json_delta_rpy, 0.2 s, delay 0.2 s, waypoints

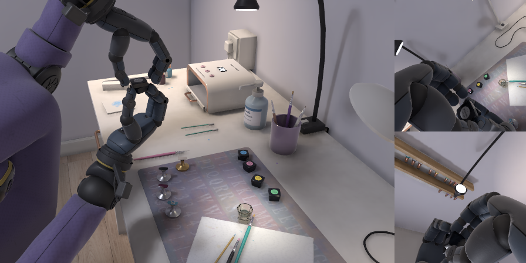R 455 199 296, 0 1 100, 34 94 0, 17, tips 17 24 105, 26 57 106, 7 57 106. L 457 201 326, 0 1 -100, -68 -73 0, 34, tips 17 -15 106, 26 -65 106, 7 -65 106. Camera 785 -278 576, -36 77 -53, 91 42 1

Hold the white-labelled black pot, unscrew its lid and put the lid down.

{"right": {"position": {"x": 0.0, "y": 0.6, "z": -0.9}, "rotation": {"roll": -0.3, "pitch": -0.3, "yaw": 0.0}, "grip": 0.03, "thumb": {"thumb_x": 1.1, "thumb_y": 17.1, "thumb_z": -5.2}, "index": {"index_x": 0.0, "index_y": -12.4, "index_z": -4.9}, "middle": {"middle_x": 0.0, "middle_y": -6.4, "middle_z": -1.9}}, "left": {"position": {"x": 0.1, "y": 0.4, "z": 6.2}, "grip": 0.40, "thumb": {"thumb_x": -0.1, "thumb_y": -0.9, "thumb_z": 0.0}, "index": {"index_x": 0.0, "index_y": -0.5, "index_z": -0.2}, "middle": {"middle_x": 0.0, "middle_y": -0.5, "middle_z": -0.2}}}
